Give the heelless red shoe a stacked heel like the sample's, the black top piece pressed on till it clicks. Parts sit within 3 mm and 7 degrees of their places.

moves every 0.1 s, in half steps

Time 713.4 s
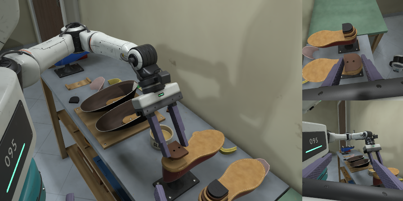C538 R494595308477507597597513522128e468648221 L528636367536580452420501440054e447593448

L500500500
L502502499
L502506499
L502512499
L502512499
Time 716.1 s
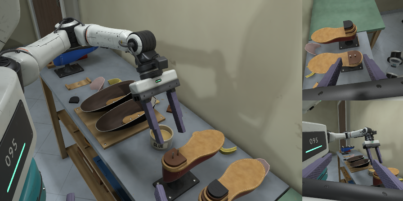C538 R495595308477507597597513522128e468648221 L524629376532582453418500443066e442590450

L523480588508524507500
L539504589511528507500
L551524585515530506500
L556538578519530505500
L556546568523528507500
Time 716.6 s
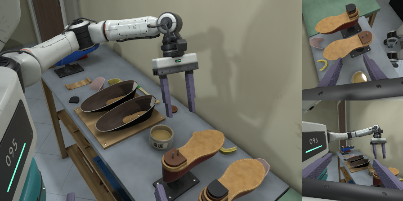C538 R495595308477507597597513522128e468648221 L533629398517588455407500464066e454590446

L555550561526526507500
L552554553528526506500
L549558550528524503500
L548564549530524502500
L547572544528526501500
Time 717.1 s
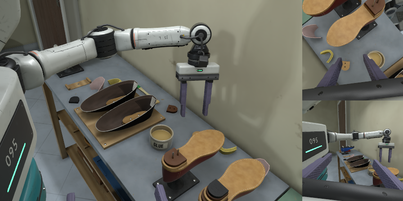C538 R495595308477507597597513522128e468648221 L547643414502596473401499488066e473590433

L545582538527526499500
L542590534524522499500
L534594524519518498500
L525592516513512497500
L515572509508506497500
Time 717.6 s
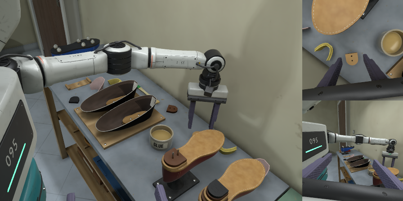C538 R495595308477507597597513522128e468648221 L558668422498600493401499510066e484596420

L507546502505502496500
L503522500
hold
hold
hold
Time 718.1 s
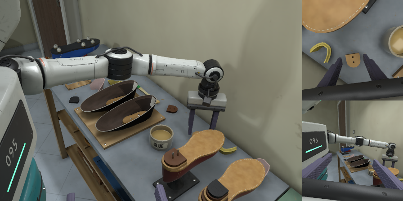C538 R495595308477507597597513522128e468648221 L559674423500600495401501511066e484599419

L500518503
L501534504500498500500
L501538504
L501530502500498500500
L500516500
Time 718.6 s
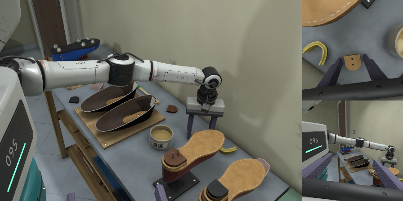C538 R495595308477507597597513522128e468648221 L558682423500600494400500509066e485602416

L502504499
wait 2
L500500500500500500460
L500500500500500500460
L500500500500500500460
L500500500500500500460
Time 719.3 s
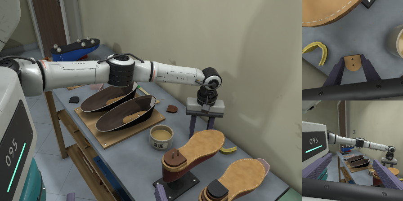C538 R495595308477507597597513522128e468648221 L559682423500600494400500509049e486603416

L500500500500500500490
L500500500500500500490
L500488500500500500490
L500468500
L499442498500496500500
L495418497500486500500
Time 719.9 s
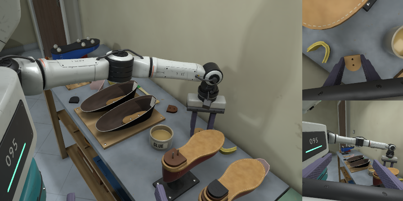C538 R495595308477507597597513522128e468648221 L559678423500600495400501509048e484599418

L493408491498478501500
L489416486497470502500
L489430483496464501500
L488442481492462499500
L488452479489464499500
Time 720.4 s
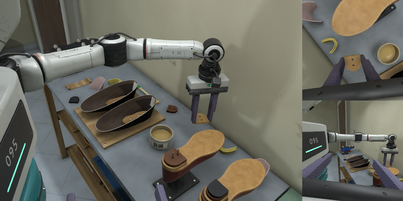C538 R495595308477507597597513522128e468648221 L556654419502600492402500479048e479591426

L491458479485466497500
L491464479482468494500
L491468479481470492500e464492536
L492470476480470490500e460494536
L493468475479470489500e454506536
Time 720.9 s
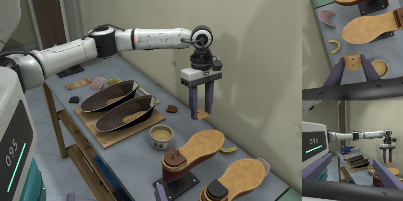C538 R495595308477507597597513522128e468648221 L554645414511597480412501453048e471589435

L493470478479472486500e454510536
L493472478479474486500e450508534
L493472478479474483500e447506533
L492474476479472483500
L490472475482470484500
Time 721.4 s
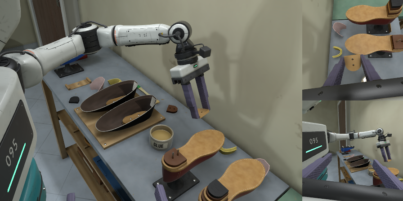C538 R495595308477507597597513522128e468648221 L551636407535588467430500429048e456591445

L490472475486470485500
L487472474490468487500
L485474474493466491500
L482476474496464495500
L479480473498464501500
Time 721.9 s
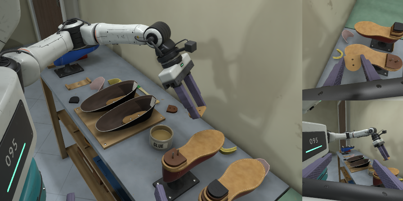C538 R495595308477507597597513522128e468648221 L547629400553580474456500410048e445590449

L478482472501464507500
L478484472503464510500
L476486473504466515500
L473488473502466516500
L473490473501466517500
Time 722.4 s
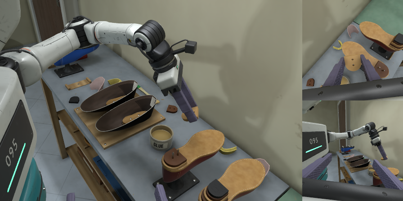C538 R495595308477507597597513522128e468648221 L541624392551586494488500401048e454587446

L472492471500468520500
L472494471499468521500
L472496471499468521500e548476467
L474498470497470522500
L474498470496470524500
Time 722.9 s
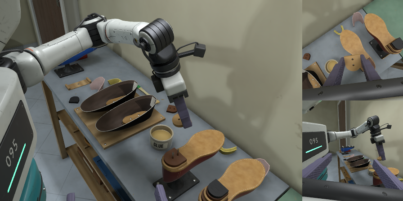C538 R495595308477507597597513522128e468648221 L533623384533594506519500402048e468582437

L473500468494470522500e533480471
L470500465493470521500e526468472
L467502457492470519500e523468472
L465508452492468519500e520474474
L467522447491470517500e521488476
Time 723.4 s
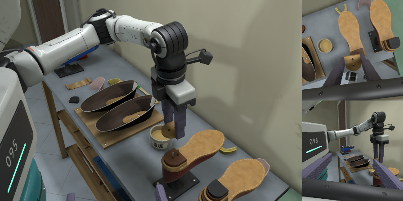C538 R495595308477507597597513522128e468648221 L525623373512599506547500412048e475574429

L471540444491474512500
L484550457493480508500
L502544483
L511528501498498501500
hold
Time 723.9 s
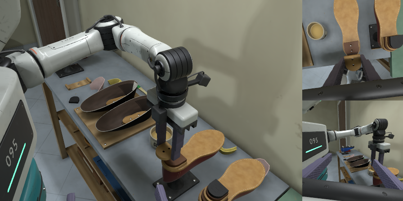C538 R495595308477507597597513522128e468648221 L522634365504600503559500419048e479578426

L501502502
hold
hold
L514504512500498500500
L527508522
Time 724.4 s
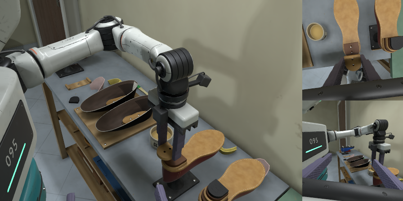C538 R495595308477507597597513522128e468648221 L523634366504600503560500420048e479578426

L533512525
L530510522
L518510514
L505510503
L500510500
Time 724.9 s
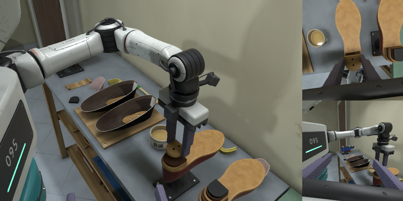C538 R495595308477507597597513522128e468648221 L529637371504600503560500420048e479580426

L500508500
L500508500
L500510500
hold
hold
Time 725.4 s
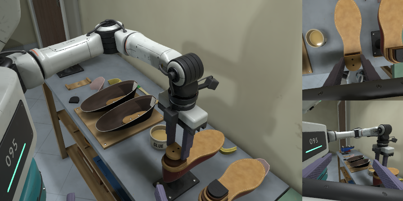C538 R495595308477507597597513522128e468648221 L529640371504600503560500420048e479581426

hold
L500510500
L500520500
L500522500
L500518500
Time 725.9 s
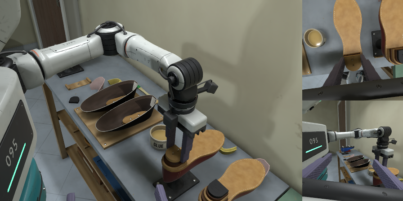C538 R495595308477507597597513522128e468648221 L529643371504600503560500420048e479583427

L500510500
hold
hold
L500502500500500500514
hold
hold
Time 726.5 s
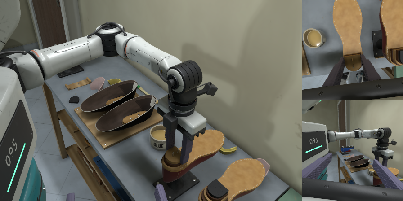C538 R495595308477507597597513522128e468648221 L529644371504600503560500420060e479583427

hold
hold
hold
L500490500
L499472498
L506456511
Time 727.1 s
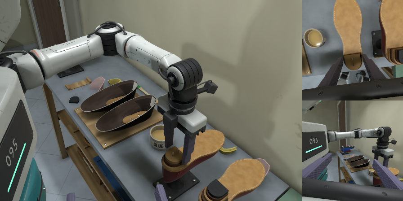C538 R495595308477507597597513522128e468648221 L529642371504600503560500420062e479582427

L516448530500498497500
L528460555505496491500
L538486577513492485500
L540504583518490481500
L535512577520490477500
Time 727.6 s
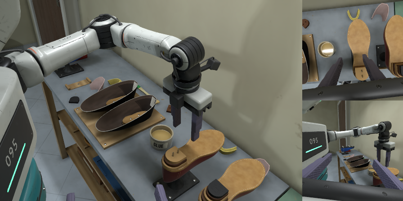C538 R495595308477507597597513522128e468648221 L537634386514598512564500423062e475579431

L527512567523488474500
L522512561523488474500
L521514560523488477500e484498512
L521516565523486477500
L519518576522482480500
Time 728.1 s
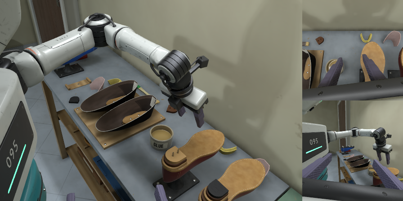C538 R495595308477507597597513522128e468649221 L544638404533588535573500431062e469580435

L516526589520480484500
L513534594514478489500
L507538596508478494500
L501542596502478499500
L494546593494476502500
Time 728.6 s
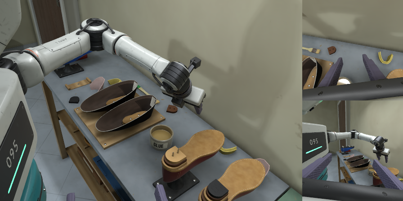C538 R495595308477507597597513522128e468649221 L546648430531580551585500448062e465586440

L489548590492476503500e478512514
L483548589494478502500e481510512
L478550586498480501500
L475552585502482499500
L473554579504486499500
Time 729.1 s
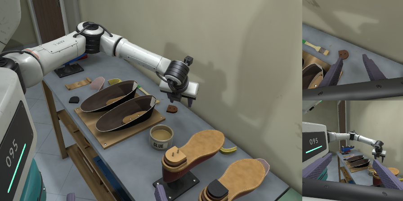C538 R495595308477507597597513522128e468649221 L541662455519583553594500467062e459590443

L471554571506490498500
L478548553
L486536534502498499500
L494522515
L497510505
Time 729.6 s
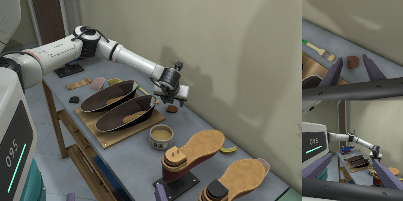C538 R495595308477507597597513522128e468648221 L536673467517581556596500472062e456594445

hold
hold
hold
L504516505
L506530508
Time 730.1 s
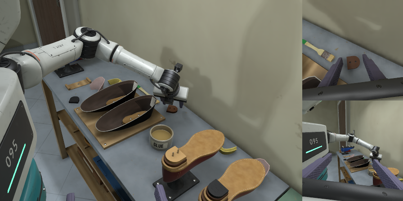C538 R495595308477507597597513522128e468648221 L536675468517581556596500472062e456595445

L504534505
L501528502
L500516500
L500506500
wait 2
L500500500500500500460
L500500500500500500460
L500500500500500500460
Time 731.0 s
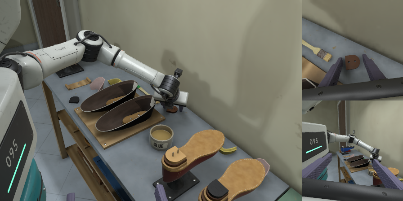C538 R495595308477507597597513522128e468648221 L537681469517581556596500471062e457597443

hold
hold
L500500500500500500460
L500500500500500500490
L500500500500500500490
L500488500500500500490
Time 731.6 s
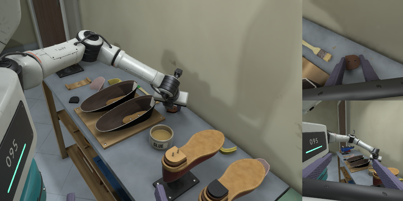C538 R495595308477507597597513522128e468648221 L537681469517581556596500471044e457597443

L499470498
L505448486500506500500e491476507
L516428465502514499500e491468507
L523426452502524499500
L521438448503532500500
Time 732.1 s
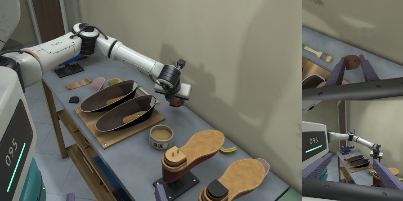C538 R495595308477507597597513522128e468648221 L540666462523581554592499461044e454591445

L516452449503536500500
L511462453500536500500
L510470457500536500500
L508474458502536499500
L507474457500538497500
